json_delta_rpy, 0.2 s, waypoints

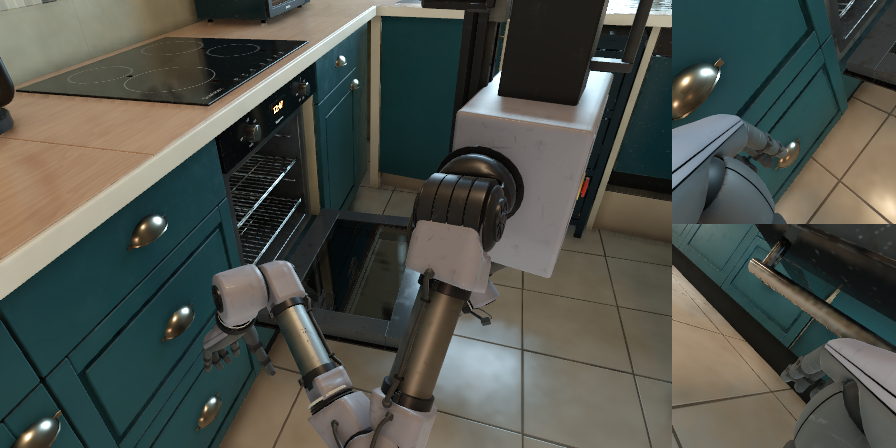R 201 -209 144, 33 34 -88, 62 63 48, 96, tips 15 -13 123, 26 106 124, 5 106 126, -16 106 122, -40 102 103. L 365 354 529, -31 0 -95, -95 8 31, 96, tips 15 12 123, 26 -105 124, 5 -106 125, -16 -106 122, -40 -102 103. Base. Camera -92 728 1219, 45 -69 -56, -85 -52 -4

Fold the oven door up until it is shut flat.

{"right": {"position": {"x": -0.5, "y": -0.6, "z": 0.1}, "rotation": {"roll": 0.0, "pitch": -0.1, "yaw": 0.0}, "thumb": {"thumb_x": 0.1, "thumb_y": -0.1, "thumb_z": 0.0}, "index": {"index_x": -0.4, "index_y": -0.4, "index_z": -0.1}, "middle": {"middle_x": 0.0, "middle_y": 0.3, "middle_z": 0.2}, "ring": {"ring_x": -0.2, "ring_y": 0.1, "ring_z": 0.0}, "little": {"little_x": -0.2, "little_y": -0.4, "little_z": 0.3}}, "left": {"position": {"x": -0.2, "y": -0.3, "z": 0.0}}, "base": {"forward": -0.1, "left": 0.0, "turn_left": 0.0}}
